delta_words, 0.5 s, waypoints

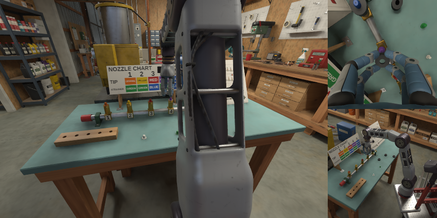R 21 235 634, 0 100 -1, -22 -1 -97, 10, tips 18 -13 145, 18 13 145, -18 13 146, -18 -13 146. Base. Head -47 27. Camera 366, 0 46 89, 100 0 0

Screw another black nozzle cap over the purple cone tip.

R right 16 down 19 near 3 tipright 1 close 10t499506498i501492497m501490497r501508497 B500500500
